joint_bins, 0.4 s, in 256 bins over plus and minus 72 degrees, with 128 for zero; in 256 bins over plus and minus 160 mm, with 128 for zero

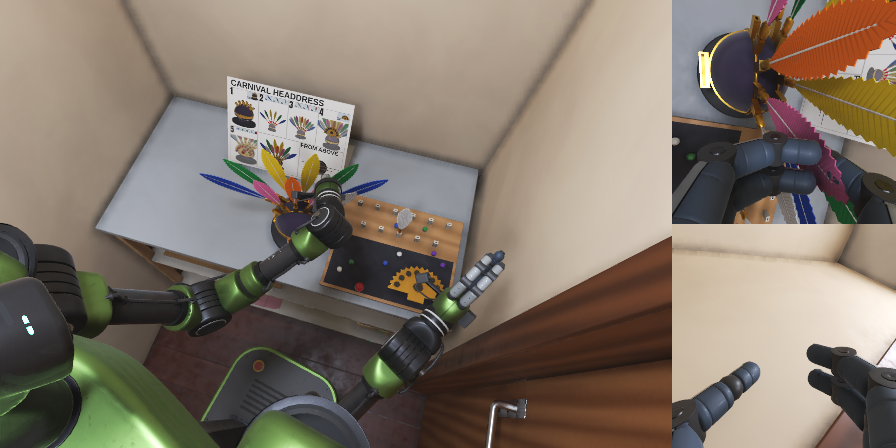R joints 20 -20 141 1 -26 -1, 485 -370 1351, 66 -24 71, -66 24 71, 38, tips 0 -28 145, 12 27 147, -12 27 147. L joints -36 17 100 -58 -81 -137, 593 41 1076, 33 34 -88, 85 30 43, 0, tips 0 23 147, 12 15 121, -12 15 121. Torso joints 723. Base. Camera 147 -225 2022, 38 19 -91, 45 -89 0

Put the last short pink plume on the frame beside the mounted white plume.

128 128 128 128 128 128 76 128 128 128 128 128 128 128 128 128 128 131 128 128 126 125 1 128 137 129 128 123 130 128 125 128 128 128 128 128
